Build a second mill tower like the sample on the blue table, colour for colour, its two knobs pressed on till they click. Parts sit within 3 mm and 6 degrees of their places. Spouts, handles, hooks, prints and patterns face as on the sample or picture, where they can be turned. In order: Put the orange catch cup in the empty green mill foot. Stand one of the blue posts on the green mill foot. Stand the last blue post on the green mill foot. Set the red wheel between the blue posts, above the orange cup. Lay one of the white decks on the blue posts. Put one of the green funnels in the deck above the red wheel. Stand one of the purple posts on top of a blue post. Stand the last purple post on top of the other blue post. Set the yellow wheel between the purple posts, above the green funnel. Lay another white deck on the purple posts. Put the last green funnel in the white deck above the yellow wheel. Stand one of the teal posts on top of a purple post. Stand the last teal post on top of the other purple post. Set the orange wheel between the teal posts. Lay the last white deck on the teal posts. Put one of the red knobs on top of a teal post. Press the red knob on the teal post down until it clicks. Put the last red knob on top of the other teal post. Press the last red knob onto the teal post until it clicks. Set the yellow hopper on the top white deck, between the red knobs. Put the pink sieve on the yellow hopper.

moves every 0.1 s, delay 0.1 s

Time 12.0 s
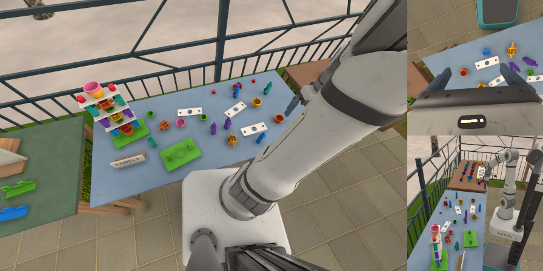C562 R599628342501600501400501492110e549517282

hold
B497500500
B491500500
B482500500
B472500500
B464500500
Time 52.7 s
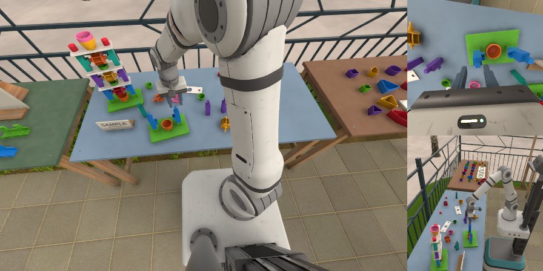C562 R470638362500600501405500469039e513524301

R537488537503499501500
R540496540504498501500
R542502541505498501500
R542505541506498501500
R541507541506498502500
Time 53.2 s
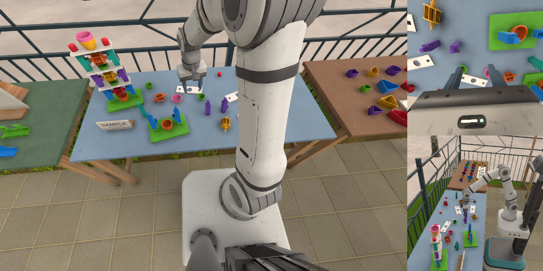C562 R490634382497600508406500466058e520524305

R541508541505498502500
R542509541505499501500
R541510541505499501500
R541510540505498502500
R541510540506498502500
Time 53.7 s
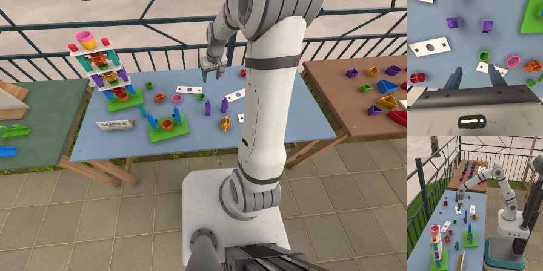C562 R512638404493598516407500463058e527529316

R541510540506498501500
R540510540505498501500
R541511540505498502500
R541511540505498502500
R541511540505498502500
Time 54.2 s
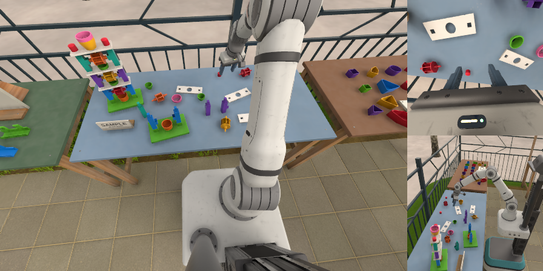C562 R533644425489596524408500460058e537537330

R540511540505499502500
R540512540505499502500
R540512540505498502500
R540514539505498502500
R539516538505499502500
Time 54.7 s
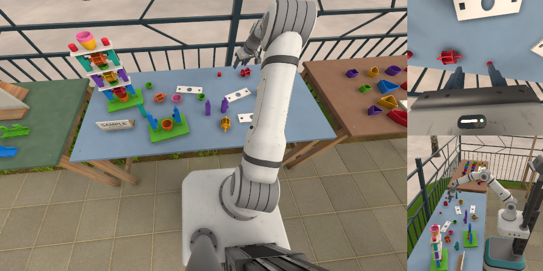C562 R554650446484594531410500456058e548552344

R535518534
R530519529502500500500
R520517519
R510513510
R503506504
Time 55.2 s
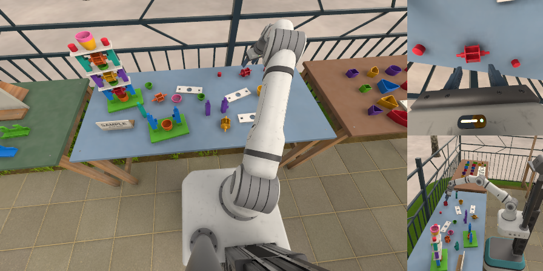C562 R569659460483592535410500456058e558572355

R501502501
hold
hold
R500505500
R500512500
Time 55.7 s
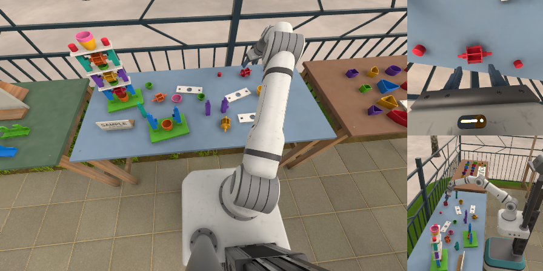C562 R570660461483592535410500456058e559574356

R500519500500499500500
R500522500
R500519500
R500515499500500500475
R500509499
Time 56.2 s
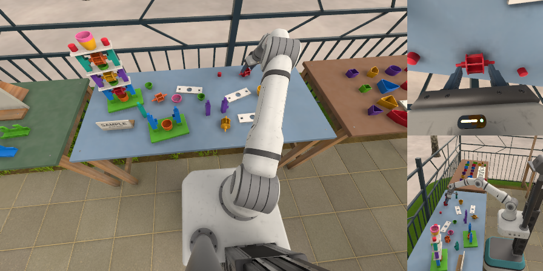C562 R570670461483592535411500455058e559578358

R500504500
hold
hold
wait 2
R500500500500500500492
hold
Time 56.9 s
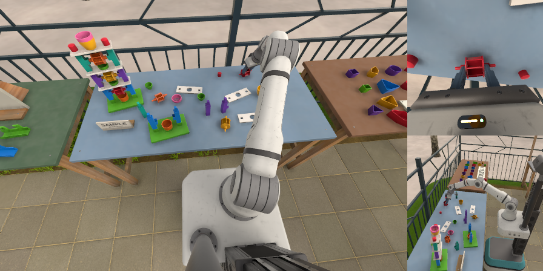C562 R570672461483592535411500455039e559580358

hold
R500491499
R499482498
R492470493
R483465486498501499500
R474465477496501498500
R467469471494501497500
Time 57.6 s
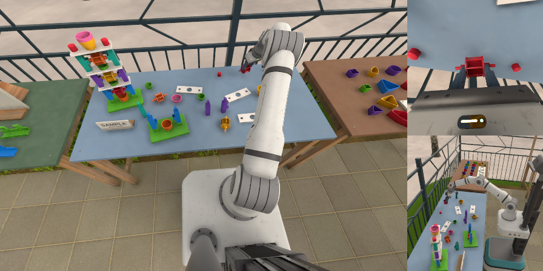C562 R567661458484593534410500456039e557571355

R464474467493501497500
R461477466492501497500
R460480465492501497500
R460482464492502496500
R460484463492502496500
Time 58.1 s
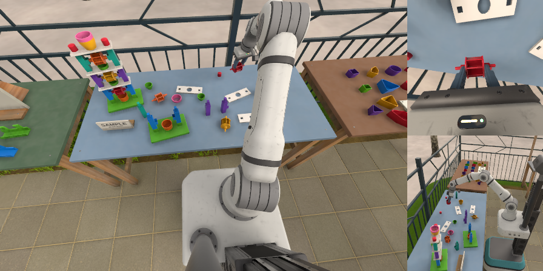C562 R548648442489597524410501457039e545552344

R460484464492501497500
R460485464491501497500
R460485464491502497500
R459486464492502497500
R459486464492501497500
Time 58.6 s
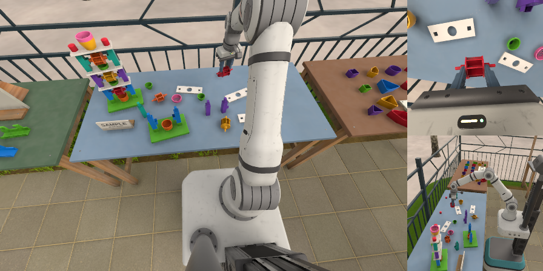C562 R527640422496599510408501460039e533540334

R459486463492501497500
R459486464491502497500
R459486464491502497500
R459486464492501497500
R459486463492501498500
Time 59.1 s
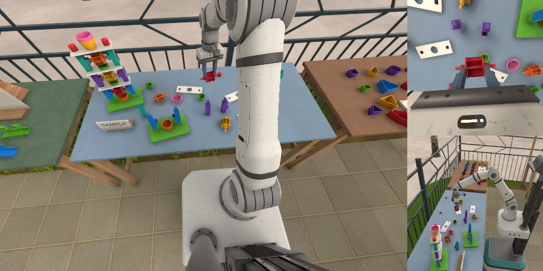C562 R506633403503600495407501463039e523534324

R459487463492502498500
R459488464492502498500
R458489463491501497500
R458490463491501497500
R458493463492502498500
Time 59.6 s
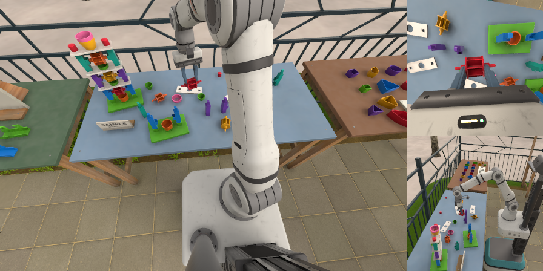C562 R484626384507598481406500465039e514531317

R458496463492502498500
R458500463492502498500
R459509465493501498500
R463518467494501499500
R472527475496501499500
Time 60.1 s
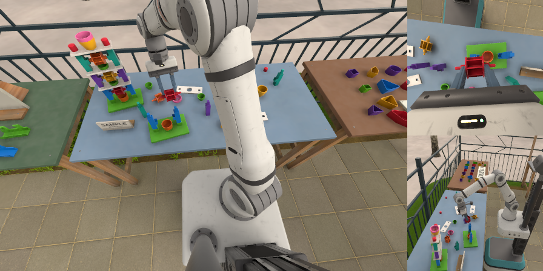C562 R462626364511594468405500468039e504533314

R482531485
R491527493
R497519497
R500509499500500501500
hold
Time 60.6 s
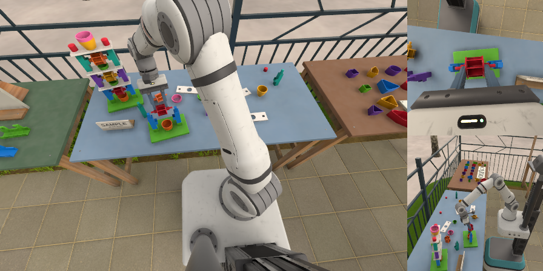C562 R453639356512593465405500469039e497537316

hold
hold
R500506500
R500513500
R500516500
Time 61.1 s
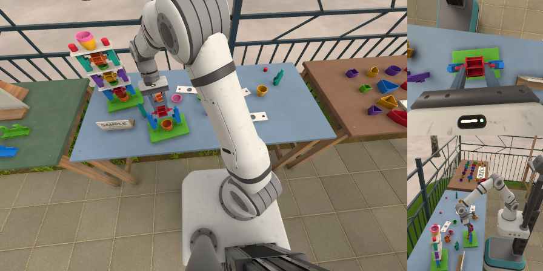C562 R453641357511593464405499469039e497538316

R500516500
R500515500
R500516500
R500516500
R500516500
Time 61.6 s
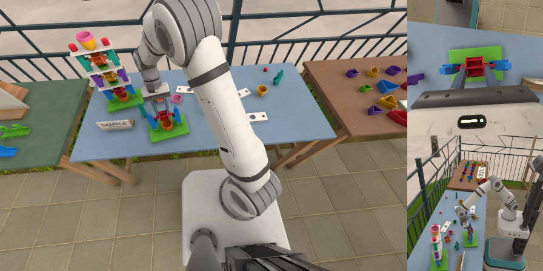C562 R453650357511593464405500468039e495541319

R500515500
R500513500
R500507500
hold
hold
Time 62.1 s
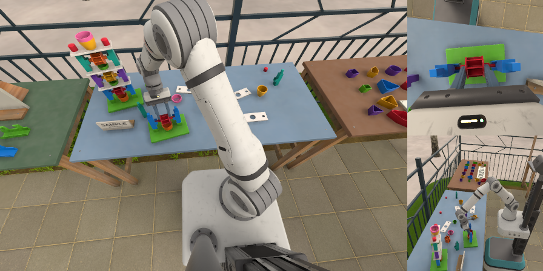C562 R453656357511593464405499468039e493544321

R500500500500500500513
hold
hold
hold
R500498500
R500491500
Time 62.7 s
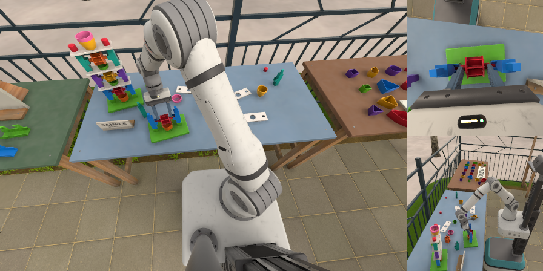C562 R453656357511593464405499468052e493544321

R501480500500500500522
R503467500501498500500
R507457501502494500500
R515452503503489501500
R525453504503485502500
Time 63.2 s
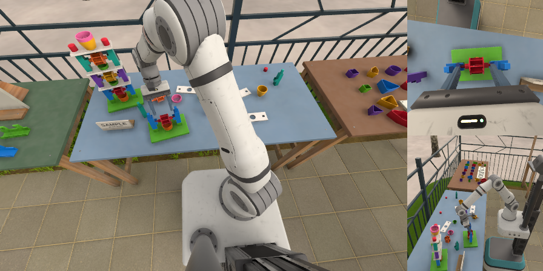C562 R455644357513593466406500465071e497538317

R539463506504483502500
R549476507504482502500
R555491509504482502500
R556502509504482503500
R556510509504481503500
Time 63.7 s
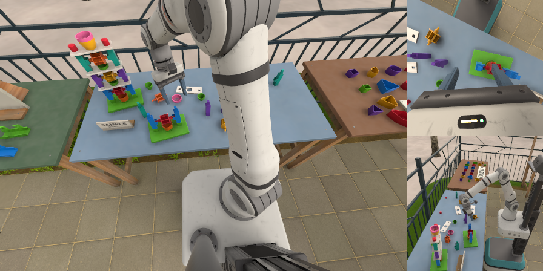C562 R475628360517596477421500439074e511527306

R555514508504481503500
R554517508504482503500
R553518508503482504500
R553519509503482504500
R553520509503482504500
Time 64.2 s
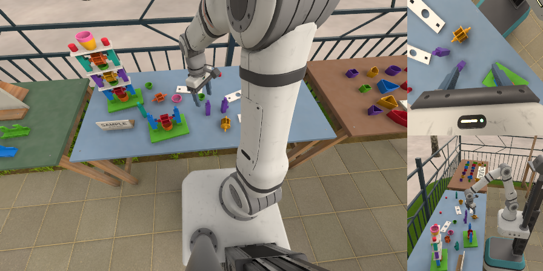C562 R504635365516598489445500416074e523523302

R553520508503481504500
R552521507502481504500
R552521507502482504500
R552521508502482505500
R552521508501482505500
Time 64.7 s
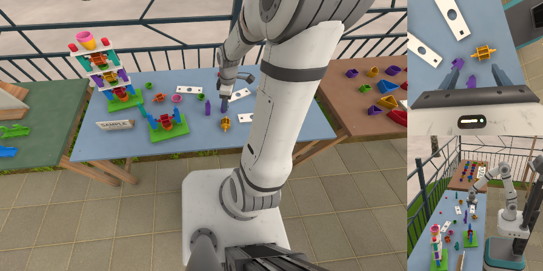C562 R532646369510599498476500403074e533523304

R551523507501482505500
R550524507500483504500
R549525506500485503500
R544526506500489502500
R537526505500494501500
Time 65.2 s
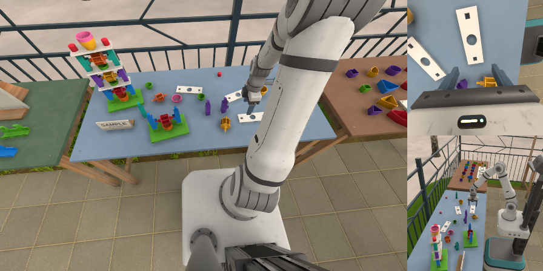C562 R558657373502600500507500400074e546528314

R524522503
R512516502
R504508501501500500500
hold
hold
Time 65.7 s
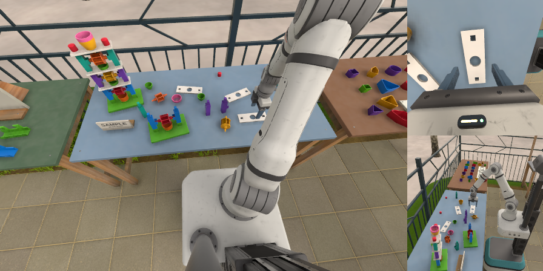C562 R570667375500600501512501401074e553533322

hold
R499508500
R500516499
R500523499
R500524500
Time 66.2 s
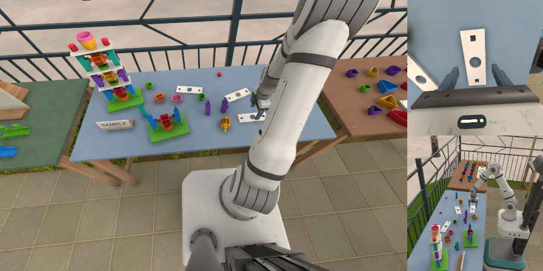C562 R570671375500600501512501401074e554535324

R499521500
R500515500500500500475
R500508500
R500504500
hold
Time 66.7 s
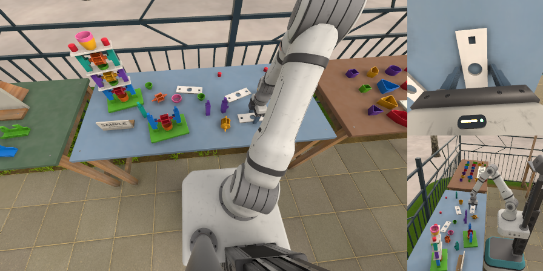C562 R570680375500600501512501401063e556540331

hold
hold
R500500500500500500492
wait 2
R500492500
R499483499
R492471497
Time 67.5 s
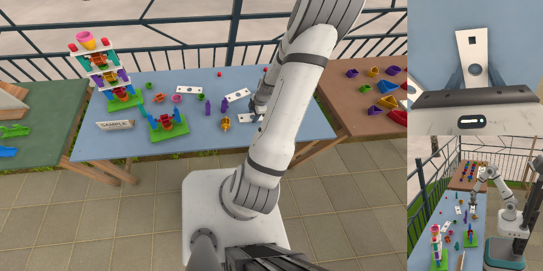C562 R569679375500600501512501401055e556540330

R483464496500499500500
R472461493500498500500
R464464491499498500500
R458468489499498500500
R455472488500497500500
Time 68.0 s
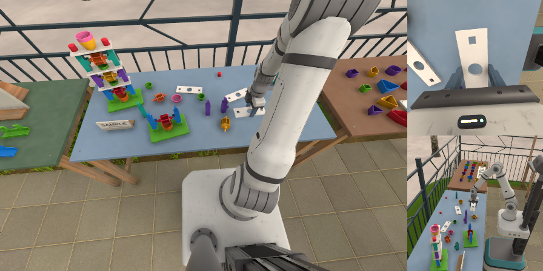C562 R559662372501600501514501401055e547529317

R453475488500497501500
R452476488500497501500
R452478488
R451479487500498501500
R451480487499497501500
